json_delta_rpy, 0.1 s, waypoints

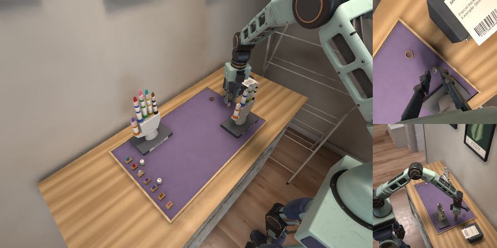R 558 -227 63, 0 0 -100, -54 -84 0, 28. Base. Camera 219 416 658, 47 -47 -75, -71 -71 0

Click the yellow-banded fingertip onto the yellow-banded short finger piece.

{"arm": {"position": {"x": 0.0, "y": 0.0, "z": -24.0}, "rotation": {"roll": -0.3, "pitch": 0.2, "yaw": -0.5}}, "base": {"forward": 0.5, "left": 0.2, "turn_left": 0.0}}
